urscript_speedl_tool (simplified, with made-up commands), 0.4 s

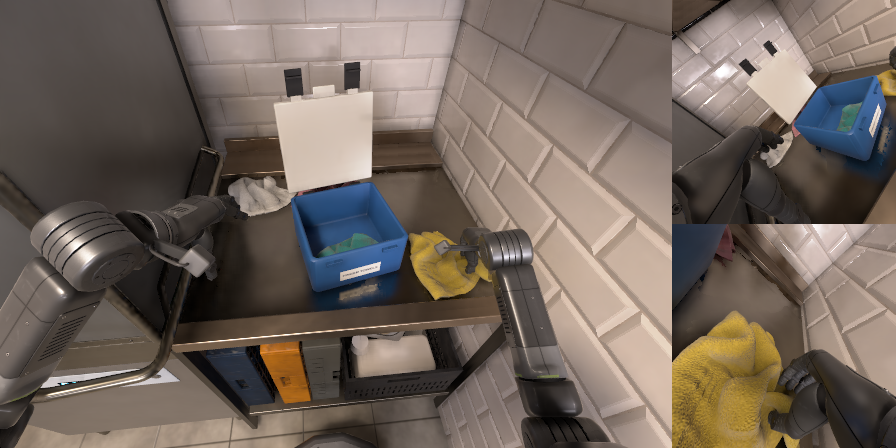R 332 593 450, 15 99 7, 15 -9 99, 37, tips 14 19 125, 21 70 126, 4 71 125, -12 71 122, -28 75 109. L -192 391 334, 8 96 25, -27 26 -93, 96, tips 15 12 123, 21 -106 124, 4 -106 125, -13 -107 122, -28 -104 102. Base. Head -6 46. Camera 1476, 0 72 70, 100 0 0

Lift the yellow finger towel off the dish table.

right: speedl(in_tool([0.000, 0.000, 0.000, 0.00, 0.00, 0.00]), a=5)
right: rq_move(201)
right: set_thumb([0.003, 0.015, 0.000])
right: set_index([0.000, -0.018, 0.000])
right: set_middle([0.000, -0.016, 0.000])
right: set_ring([0.000, -0.016, 0.000])
right: set_little([0.000, -0.015, 0.000])
left: speedl(in_tool([0.000, 0.000, 0.000, 0.00, 0.00, 0.00]), a=5)
left: rq_move(0)
left: set_thumb([0.000, 0.000, 0.000])
left: set_index([0.000, 0.000, 0.000])
left: set_middle([0.000, 0.000, 0.000])
left: set_ring([0.000, 0.000, 0.000])
left: set_little([0.000, 0.000, 0.000])
set_base([0.000, 0.000, 0.000])
set_head([0.00, 0.00])
